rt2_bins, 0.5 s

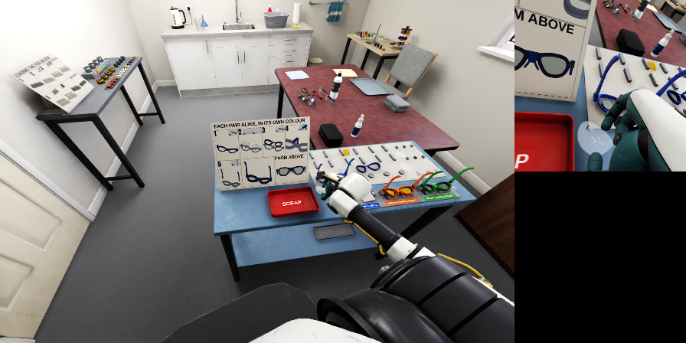R 410 -478 60, 18 18 -97, 75 -66 2, 19, tips 17 23 107, 17 68 108, 6 44 64, -10 42 57, -21 41 52. Base. Head -23 47. Camera 62 -37 714, 63 -26 -73, -39 -92 0

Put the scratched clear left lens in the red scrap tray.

0 144 182 122 129 127 63 246 128 128 128 128 128 128 128 128 128 128 128 128 128 128 128 128 128 128 128 128
